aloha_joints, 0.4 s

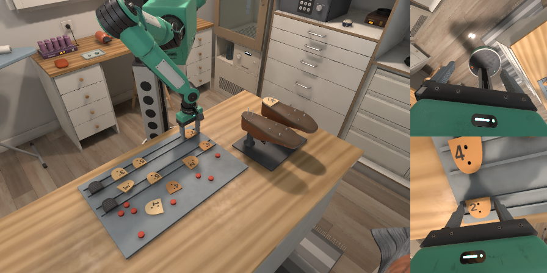R joints 16 121 -70 138 -107 35 75, 199 -494 31, 0 0 -100, -66 -75 0, 72. L joints 121 45 -89 119 -59 100 -104, 416 184 371, 0 0 -100, 0 -100 0, 110. Torso joints 634. Base. Camera 376 -1391 797, -9 75 -65, 99 12 0
[2.116, 0.790, -1.557, 2.072, -1.034, 1.741, -1.812, 1.00, 0.277, 2.111, -1.213, 2.414, -1.866, 0.613, 1.301, 0.65, 0.634, 0.000, 0.000, 0.000]

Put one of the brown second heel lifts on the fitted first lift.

[2.116, 0.790, -1.557, 2.072, -1.034, 1.741, -1.812, 1.00, 0.278, 2.108, -1.216, 2.413, -1.874, 0.613, 1.306, 0.42, 0.634, 0.000, 0.000, 0.000]
